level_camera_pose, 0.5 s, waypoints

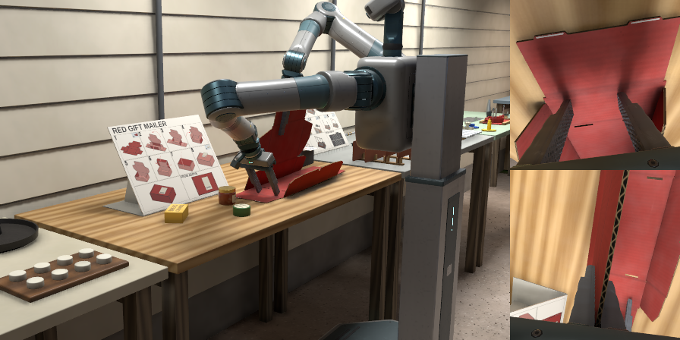R 92 327 2232, -18 97 13, 81 22 -54, 3. L 46 515 2102, 30 84 45, -83 0 56, 63. Base. Camera 534, 0 21 98, 100 0 0
R523582808482597513581522446003 L511629776530584545417500556063 B500500500

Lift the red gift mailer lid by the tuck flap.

R505577825513599491582484445032 L511631775530585544417500556063
